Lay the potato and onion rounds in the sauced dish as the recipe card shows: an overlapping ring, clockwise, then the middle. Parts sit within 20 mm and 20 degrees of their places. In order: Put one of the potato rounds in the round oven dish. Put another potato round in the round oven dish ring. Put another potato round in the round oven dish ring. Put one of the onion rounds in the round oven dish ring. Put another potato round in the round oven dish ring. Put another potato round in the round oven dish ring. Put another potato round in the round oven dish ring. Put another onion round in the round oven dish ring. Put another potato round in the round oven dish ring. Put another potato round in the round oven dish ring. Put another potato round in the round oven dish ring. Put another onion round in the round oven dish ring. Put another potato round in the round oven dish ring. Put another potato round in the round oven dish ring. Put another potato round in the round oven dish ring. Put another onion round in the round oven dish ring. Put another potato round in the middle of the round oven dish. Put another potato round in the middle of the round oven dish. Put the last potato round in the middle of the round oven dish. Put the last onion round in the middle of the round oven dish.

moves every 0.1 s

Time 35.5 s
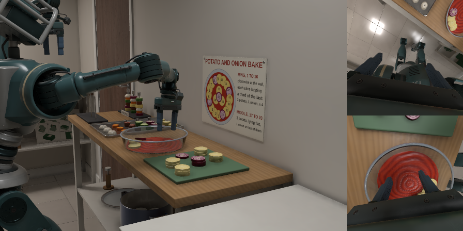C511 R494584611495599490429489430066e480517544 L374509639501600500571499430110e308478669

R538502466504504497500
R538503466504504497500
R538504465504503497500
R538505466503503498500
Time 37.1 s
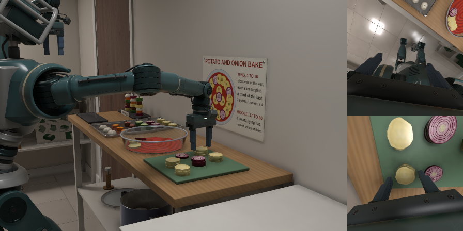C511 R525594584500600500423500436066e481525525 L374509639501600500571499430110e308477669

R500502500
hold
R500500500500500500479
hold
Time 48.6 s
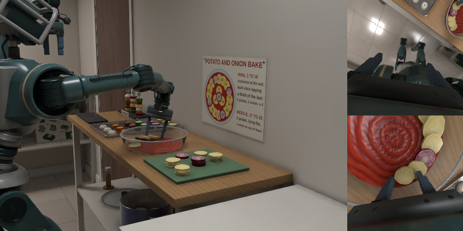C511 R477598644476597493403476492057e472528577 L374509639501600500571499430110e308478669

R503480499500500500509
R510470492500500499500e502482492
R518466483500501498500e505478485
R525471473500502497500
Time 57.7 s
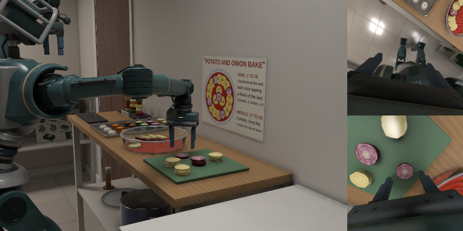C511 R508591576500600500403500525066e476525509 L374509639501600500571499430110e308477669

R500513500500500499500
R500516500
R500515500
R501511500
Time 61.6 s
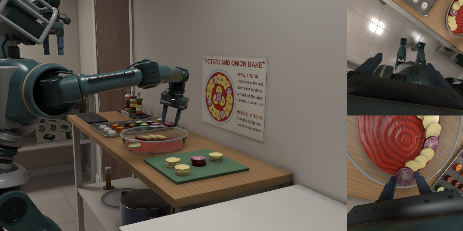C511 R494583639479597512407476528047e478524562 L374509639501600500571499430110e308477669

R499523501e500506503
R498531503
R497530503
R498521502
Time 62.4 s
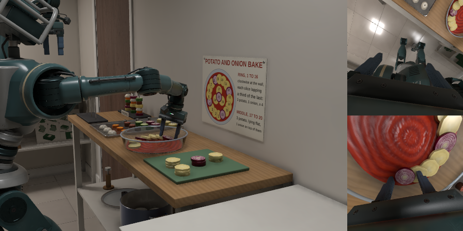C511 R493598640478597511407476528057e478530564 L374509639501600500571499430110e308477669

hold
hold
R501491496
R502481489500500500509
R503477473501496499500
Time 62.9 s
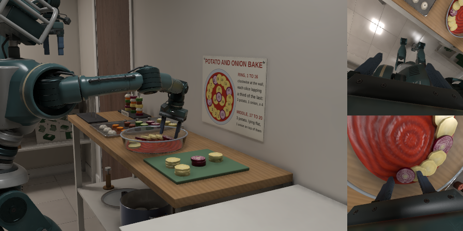C511 R493594637478597511407476528061e479528562 L374509639501600500571499430110e308477669

R503479458501492497500
R503484453501487496500
R502489455500484496500
R502492456500484496500
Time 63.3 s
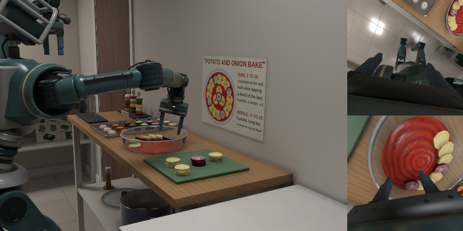C511 R495587618483598510402482511066e482523542 L374509639501600500571499430110e308477669

R502494456500483495500
R502497455500483495500
R502499455500483496500
R503500456500483496500
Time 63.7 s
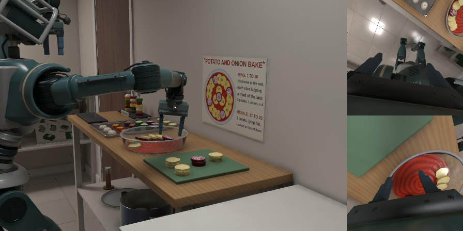C511 R496585598488599507402489485066e480524523 L374509639501600500571499430110e308477669

R502501456499484496500
R502502455499484496500
R502503455499483496500
R502504456499483496500
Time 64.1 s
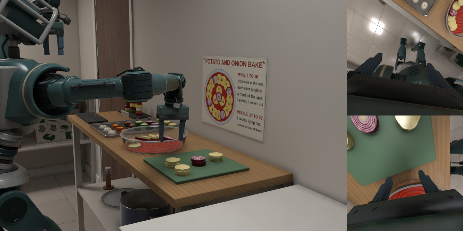C511 R497585581493600504407495463066e475528505 L374509639501600500571499430110e308477669

R503504455498483496500
R503503454498484497500
R502503453498486498500
R501503461499491498500
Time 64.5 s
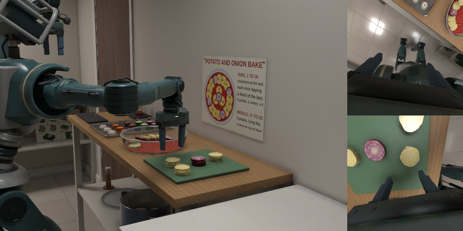C511 R499587558499600501421500439066e465534490 L374509639501600500571499430110e308477669

R501502473499496499500
R501501486499498500500
hold
R500500500
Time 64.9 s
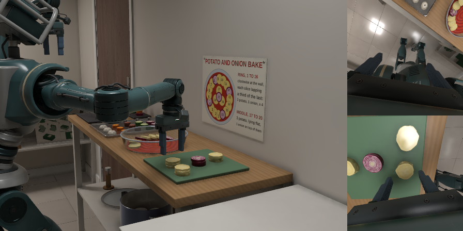C511 R499588550500600500423500436066e461537485 L374509639501600500571499430110e308477669

hold
R500501500
R500507500
R501513499
R501515499
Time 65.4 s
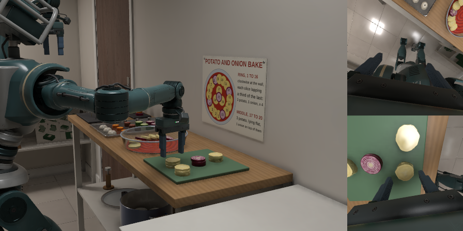C511 R499590550500600500423500436066e461537485 L374509639501600500571499430110e308477669

R501514499
R500509500
hold
hold
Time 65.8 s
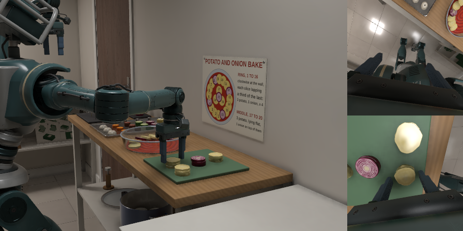C511 R499595550500600500423500436066e461537485 L374509639501600500571499430110e308477669

R500500500500500500479
hold
hold
hold
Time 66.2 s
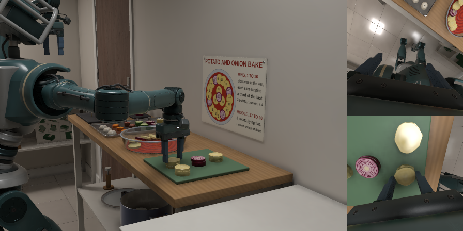C511 R499595550500600500423500436049e461537485 L374509639501600500571499430110e308477669

hold
hold
hold
hold
R500491504
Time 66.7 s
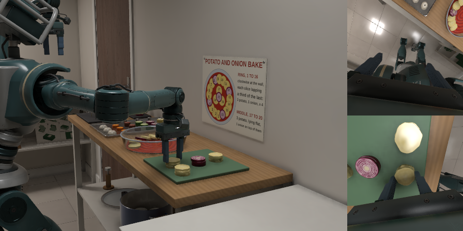C511 R499595550500600500423500436047e461537485 L374509639501600500571499430110e308477669

R500483511
R501481527501496500500
R501483541502491501500
R501488545503487502500e523482531 Le501500500
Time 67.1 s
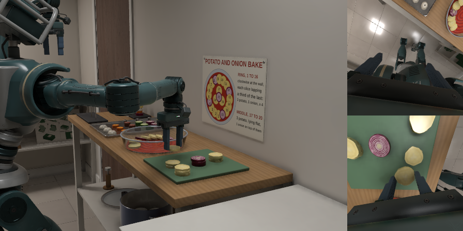C511 R499586564499600502430500429047e467533492 L374509639501600500571499430110e308477669

R501493541503485502500
R501493539504484502500
R500496539504484502500
R501497540505484501500
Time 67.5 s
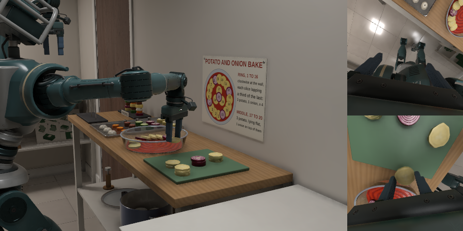C511 R499584579495600506446502416047e475527506 L374509639501600500571499430110e309477669

R501497540505484501500
R501497540505484501500
R500498540505484501500
R500499539505484501500
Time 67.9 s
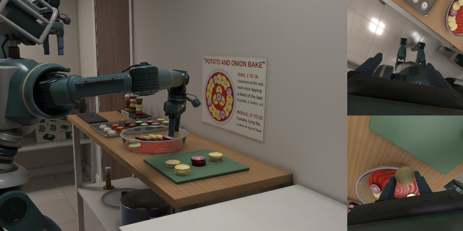C511 R499583599490599512472508404047e480524520 L374509639501600500571499430110e309477669

R501499540505484500500e506495533
R501499540505484500500
R501499540505484500500
R501500541505484499500
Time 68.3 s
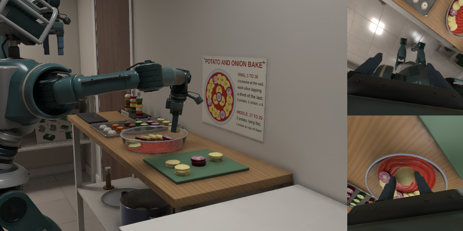C511 R499583617486598516496515401047e482523536 L374509639501600500571499430110e309477669

R500499543506486499500
R500499536504491500500
R500499526502496500500
R501499513
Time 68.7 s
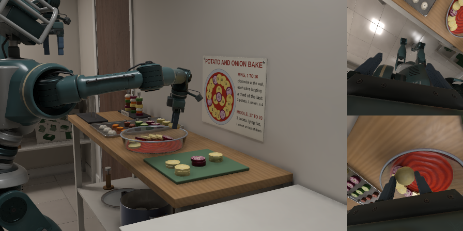C511 R499582631484597519508520402047e481525550 L374509639501600500571499430110e309477669

R501500504
R500500500
hold
R500501500
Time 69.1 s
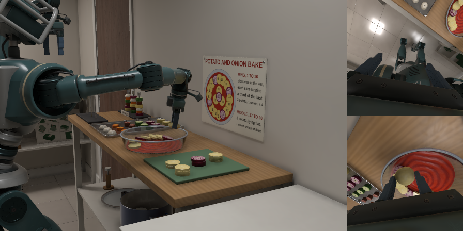C511 R499582632485597519508520402047e481525551 L374509639501600500571499430110e309477669

R500508500
R499518501
R498528502
R497533503
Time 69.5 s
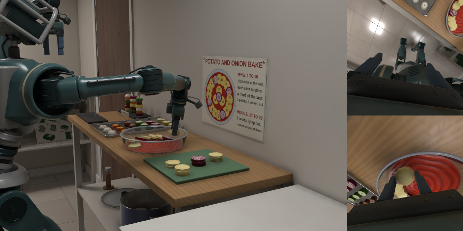C511 R498592632484597519508520402047e481528552 L374509639501600500571499430110e309477669

R498526502e500507505
R499516501500500499510e500502504
R499506501e500503500
Re500502499
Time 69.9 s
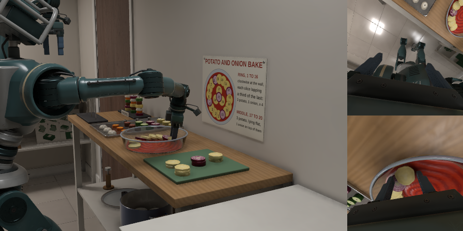C511 R498598633485597519508520402057e481531553 L374509639501600500571499430110e309478669

hold
R501500500
hold
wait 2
R500490499
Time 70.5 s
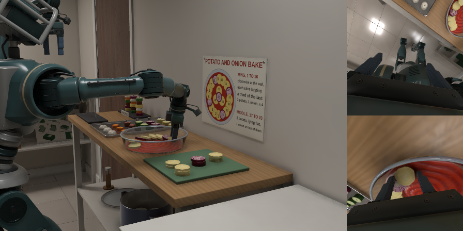C511 R498598633485597519508520402057e481531553 L374509639501600500571499430110e309478669

R501479496500500500509
R502471484
R502468471499500499500
R502475459497500498500
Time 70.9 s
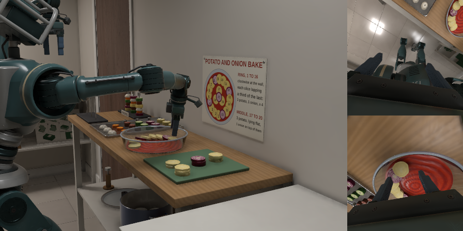C511 R499586626486597519508520402066e482526545 L374509639501600500571499430110e309478669

R501487451496500498500
R501497448496501498500
R500502448495501498500e494497457
R499505447495500498500
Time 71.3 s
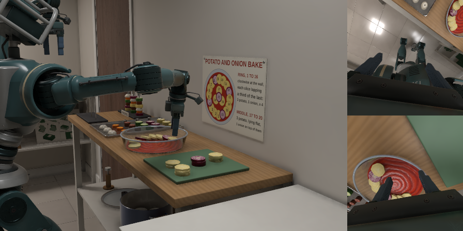C511 R500584603490599513508513401066e481524525 L374509639501600500571499430110e309478669

R499505448496500497500
R500506447496501497500
R500506447495501498500
R499506447495500498500
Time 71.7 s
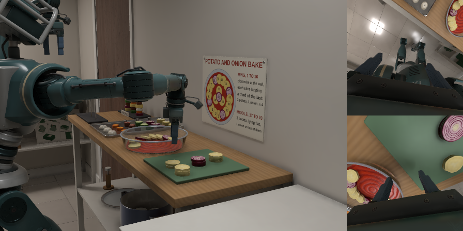C511 R500586580495600507507507401066e475528506 L374509639501600500571499430110e309478669

R499506448496500497500
R499506448496500497500
R499505450496501498500
R500504462
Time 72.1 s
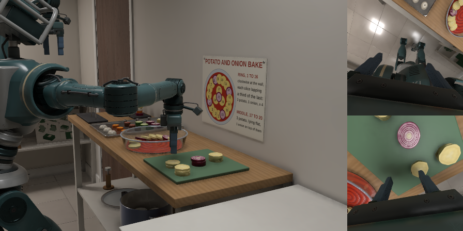C511 R500588559499600502507502400066e465535490 L374509639501600500571499430110e309478669

R500503474499500500500
R500502487
hold
hold
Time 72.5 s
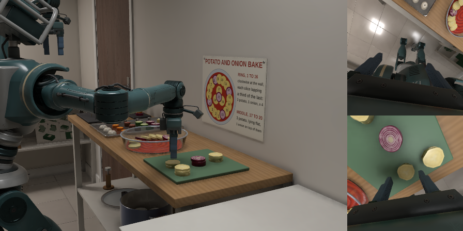C511 R500589550500600501507501400066e461537485 L374509639501600500571499430110e309478669

R500507500499500500500
R499515499
R499516499
R500514499500500499500
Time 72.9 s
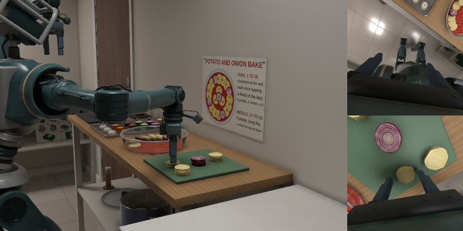C511 R500594549500600500507500400066e461537485 L374509639501600500571499430110e309478669

R500509499
hold
hold
R500499500500500500479
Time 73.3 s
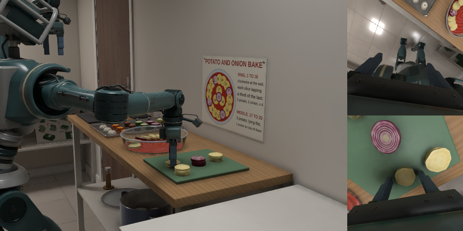C511 R500597549500600500507500400066e461537485 L374509639501600500571499430110e309478669

hold
hold
hold
hold
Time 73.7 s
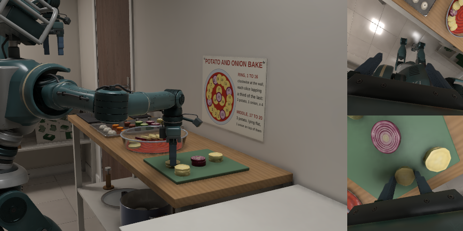C511 R500596549500600500507500400048e461537485 L374509639501600500571499430110e309478669

hold
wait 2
R500492504
R501484510
R501480524501500501500
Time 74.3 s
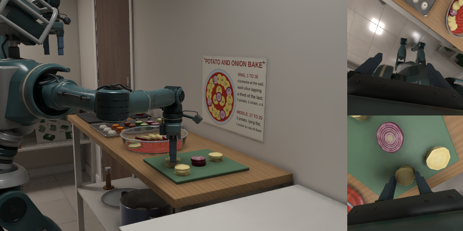C511 R500593551500600500507500400047e462536486 L374509639501600500571499430110e309478669

R502480539503501501500
R502483548504501501500
R502487550505501501500e521482533
R502491551506501502500
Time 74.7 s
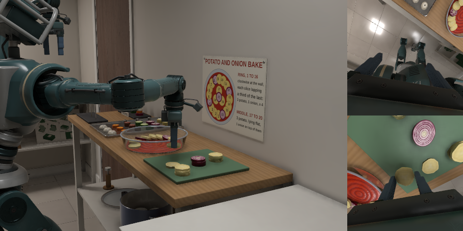C511 R500586568499600504506504400047e471530499 L374509639501600500571499430110e309478669

R502493551506501502500
R501496551506501502500
R502497552506501501500
R502498552506501501500
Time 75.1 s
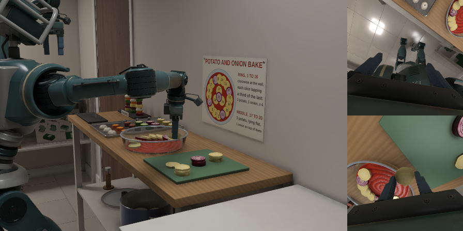C511 R500583594495599514504514401047e478525515 L374509639501600500571499430110e309478669

R502498552506501501500
R502498551506501501500
R502499548506501501500
R502499538e503497533
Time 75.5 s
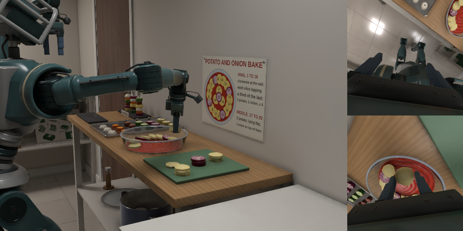C511 R501583616493597522502522403047e482524533 L374509639501600500571499430110e309478669

R501499525e501496524
R501499512501500500500
hold
R500500500
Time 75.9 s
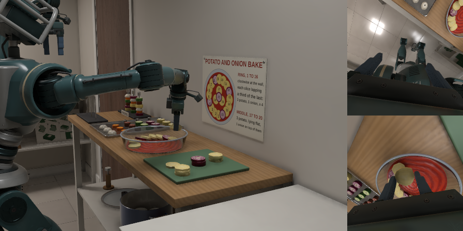C511 R501582623493597523502523403047e482523539 L374509639501600500571499430110e309477669

hold
R500501500
R500508500
R499517501
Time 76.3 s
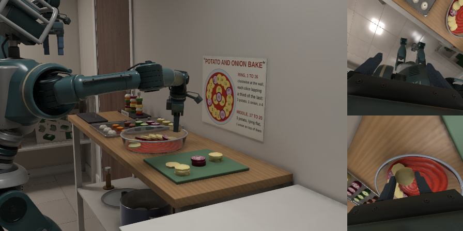C511 R501585624493597524502524403047e482524539 L374509639501600500571499430110e309477669

R499528503
R499533504
R499526502
R499516501500500500510
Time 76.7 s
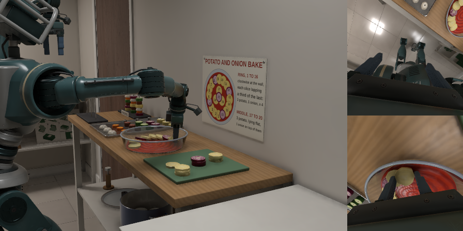C511 R500597625493597524502524403047e482529541 L374509639501600500571499430110e309477669

hold
R500502500
hold
hold
hold
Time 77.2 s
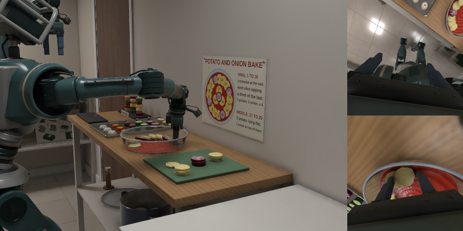C511 R500598625493597524502524403057e483530542 L374509639501600500571499430110e309477669

R500489499
R501477495500500500509
R501467484499501500500e498483484
R500464471497502500500
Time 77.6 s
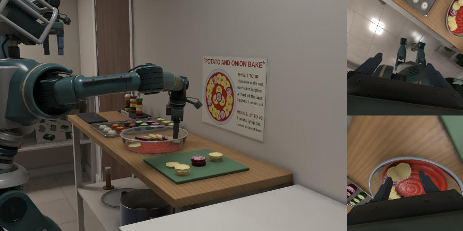C511 R501587620493597523501523403066e482525538 L374509639501600500571499430110e309477669

R499476458496503499500
R499492448495504499500
R498503444494504500500
R498507444493503500500
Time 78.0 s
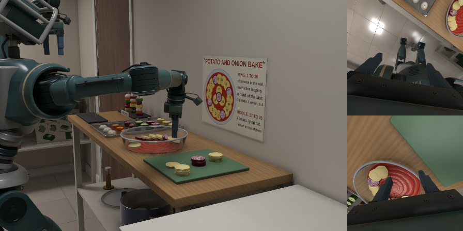C511 R501584597496599515496515401066e480524520 L374509639501600500571499430110e309477669

R498508444493504499500
R498508445494504499500
R497508444494504499500
R498508444494504499500
